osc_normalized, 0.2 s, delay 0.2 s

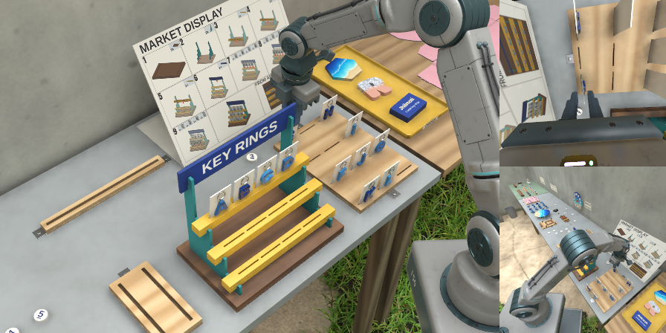R 382 -471 895, 3 -5 -100, -64 77 -6, 18. Base. Camera 516 672 1895, -2 -70 -71, -100 3 0

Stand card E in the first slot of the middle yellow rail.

[0.001, -0.006, -0.033, 0.000, 0.000, 0.000, 0.67, 0.000, 0.000, 0.000]
